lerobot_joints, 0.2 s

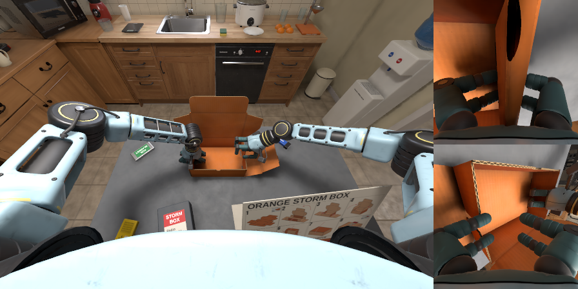R joints 75 51 -109 96 123 -35 -73, 444 -95 90, 1 68 -74, 0 74 68, 38, tips 19 -27 112, 19 27 111, -19 27 111, -19 -26 111. L joints 81 21 -122 86 -101 64 163, 440 126 11, 0 16 -99, -2 99 16, 4, tips 19 4 107, 19 -16 106, -19 -16 107, -19 3 107. Torso joints 835. Base. Head 0 57. Camera 119 1 662, 54 0 -84, 0 -100 0
{"right_j1.pos": 75.0, "right_j2.pos": 50.8, "right_j3.pos": -109.0, "right_j4.pos": 96.3, "right_j5.pos": 123.0, "right_j6.pos": -34.9, "right_j7.pos": -72.7, "right_grip.pos": 34, "right_thumb_x.pos": 18.6, "right_thumb_y.pos": -27.3, "right_thumb_z.pos": 111.6, "right_index_x.pos": 18.6, "right_index_y.pos": 26.8, "right_index_z.pos": 111.3, "right_middle_x.pos": -18.6, "right_middle_y.pos": 26.9, "right_middle_z.pos": 111.3, "right_ring_x.pos": -18.6, "right_ring_y.pos": -26.5, "right_ring_z.pos": 110.8, "left_j1.pos": 80.8, "left_j2.pos": 20.9, "left_j3.pos": -121.7, "left_j4.pos": 85.9, "left_j5.pos": -101.2, "left_j6.pos": 63.5, "left_j7.pos": 162.6, "left_grip.pos": 3, "left_thumb_x.pos": 18.6, "left_thumb_y.pos": 3.7, "left_thumb_z.pos": 107.1, "left_index_x.pos": 18.6, "left_index_y.pos": -16.1, "left_index_z.pos": 106.2, "left_middle_x.pos": -18.6, "left_middle_y.pos": -16.5, "left_middle_z.pos": 106.6, "left_ring_x.pos": -18.6, "left_ring_y.pos": 3.2, "left_ring_z.pos": 107.4, "t1.pos": 835.2, "forward.pos": 0.0, "left.pos": 0.0, "turn_left.pos": 0.0, "pan.pos": 0.0, "tilt.pos": 57.3}

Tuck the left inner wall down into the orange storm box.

{"right_j1.pos": 72.1, "right_j2.pos": 50.1, "right_j3.pos": -107.2, "right_j4.pos": 93.8, "right_j5.pos": 125.7, "right_j6.pos": -35.4, "right_j7.pos": -77.0, "right_grip.pos": 38, "right_thumb_x.pos": 18.6, "right_thumb_y.pos": -36.2, "right_thumb_z.pos": 114.6, "right_index_x.pos": 18.6, "right_index_y.pos": 27.9, "right_index_z.pos": 111.5, "right_middle_x.pos": -18.6, "right_middle_y.pos": 27.1, "right_middle_z.pos": 111.4, "right_ring_x.pos": -18.6, "right_ring_y.pos": -41.5, "right_ring_z.pos": 115.7, "left_j1.pos": 80.6, "left_j2.pos": 19.8, "left_j3.pos": -121.7, "left_j4.pos": 84.5, "left_j5.pos": -100.5, "left_j6.pos": 64.5, "left_j7.pos": 161.6, "left_grip.pos": 0, "left_thumb_x.pos": 18.6, "left_thumb_y.pos": -2.8, "left_thumb_z.pos": 101.6, "left_index_x.pos": 18.6, "left_index_y.pos": -9.1, "left_index_z.pos": 101.2, "left_middle_x.pos": -18.6, "left_middle_y.pos": -8.9, "left_middle_z.pos": 101.1, "left_ring_x.pos": -18.6, "left_ring_y.pos": -7.3, "left_ring_z.pos": 97.4, "t1.pos": 834.4, "forward.pos": 0.0, "left.pos": 0.1, "turn_left.pos": 0.0, "pan.pos": -0.1, "tilt.pos": 57.3}
